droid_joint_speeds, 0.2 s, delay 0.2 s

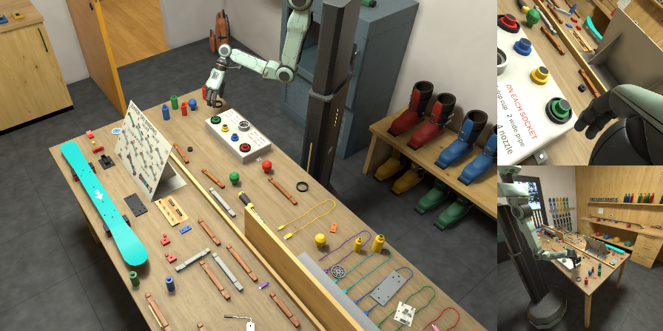R joints -15 1 104 38 -95 -78, 426 225 943, 6 4 -100, -14 99 3, 76, tips 19 8 149, 31 103 150, 8 103 150, -13 48 80. Torso joints 812. Base. Camera -771 1651 2298, 40 -58 -71, -82 -57 0

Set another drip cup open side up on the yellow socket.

[0.43, 0.22, -0.49, -0.01, 0.09, -0.15, 0.34, 0.000, 0.000, 0.000, 0.000, 0.000, 0.000, 0.000, 0.000, 0.000, 0.000, 0.000, 0.000, 0.000, 0.000, 0.000, 0.00]
